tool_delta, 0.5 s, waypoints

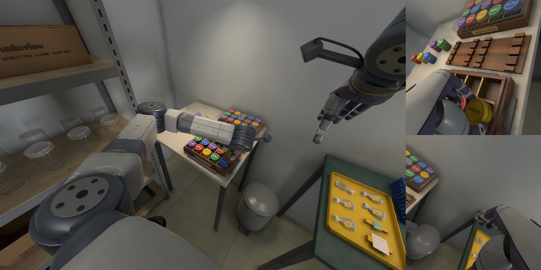R 301 207 275, 0 100 0, 64 0 77, 96, tips 15 -12 123, 21 106 124, 4 106 125, -13 107 122, -28 104 102. L 125 481 425, -2 100 0, 13 0 -99, 23, tips 15 -21 124, 15 -72 125, 7 -45 62, -10 -43 56, -22 -42 51. Base. Camera 542, 0 65 76, 100 0 0

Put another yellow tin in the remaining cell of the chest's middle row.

L500500505500500500485t501494499i500506499m500501501r500500500l500500500
